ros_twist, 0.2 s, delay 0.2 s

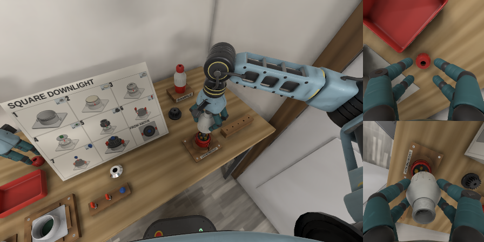R 435 -126 908, 1 0 -100, 69 72 1, 43, tips 20 -29 130, 19 30 131, -19 29 131, -19 -29 131. L 406 517 824, 0 0 -100, 33 94 0, 35, tips 18 26 131, 19 -26 131, -19 -26 131, -19 26 131. Base. Head -6 53. Camera 127 -6 1323, 60 -6 -80, -10 -99 0

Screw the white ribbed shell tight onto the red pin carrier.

right_twist: {linear: {x: 0.001, y: 0.001, z: -0.002}, angular: {x: -0.01, y: 0.01, z: 0.02}}
right_gripper: {position: 0.028}
right_thumb: {thumb_x: 0.000, thumb_y: 0.000, thumb_z: 0.000}
right_index: {index_x: 0.000, index_y: 0.000, index_z: 0.000}
right_middle: {middle_x: 0.000, middle_y: 0.000, middle_z: 0.000}
right_ring: {ring_x: 0.000, ring_y: 0.000, ring_z: 0.000}
left_twist: {linear: {x: 0.000, y: 0.000, z: 0.000}, angular: {x: 0.00, y: 0.00, z: 0.00}}
left_gripper: {position: 0.035}
left_thumb: {thumb_x: 0.000, thumb_y: 0.000, thumb_z: 0.000}
left_index: {index_x: 0.000, index_y: 0.000, index_z: 0.000}
left_middle: {middle_x: 0.000, middle_y: 0.000, middle_z: 0.000}
left_ring: {ring_x: 0.000, ring_y: 0.000, ring_z: 0.000}
cmd_vel: {linear: {x: 0.000, y: 0.000}, angular: {z: 0.00}}
head: {pan: 0.00, tilt: 0.00}
